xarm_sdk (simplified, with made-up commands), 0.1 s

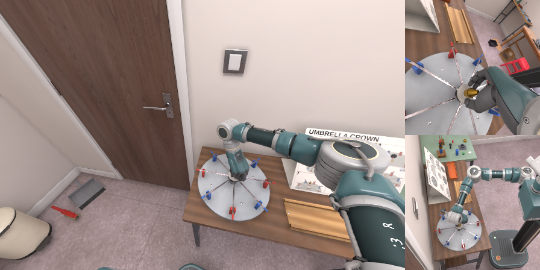R 512 4 96, 10 12 -99, -60 -78 -16, 31, tips 15 23 124, 24 69 126, 6 69 125, -9 40 66, -21 39 59. Base. Camera 133 27 637, 70 26 -67, 34 -94 0
arm.set_servo_cartesian([511.6, 4.1, 96.5, -170.7, -0.3, -37.6])
arm.set_gripper_position(272)
arm.move_thumb(14.9, 23.4, 124.4)
arm.move_index(23.9, 69.1, 125.7)
arm.move_middle(5.8, 69.2, 125.2)
arm.move_ring(-9.4, 40.5, 65.7)
arm.move_little(-20.9, 39.4, 59.3)
base.move(0.0, 0.0, 0.0)

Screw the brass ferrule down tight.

arm.set_servo_cartesian([511.3, 4.1, 96.5, -170.7, -0.3, -37.9])
arm.set_gripper_position(181)
arm.move_thumb(14.9, 27.8, 124.4)
arm.move_index(23.9, 62.8, 125.7)
arm.move_middle(6.8, 64.7, 125.2)
arm.move_ring(-9.5, 40.6, 65.6)
arm.move_little(-20.7, 39.4, 59.4)
base.move(0.0, -0.2, 0.0)
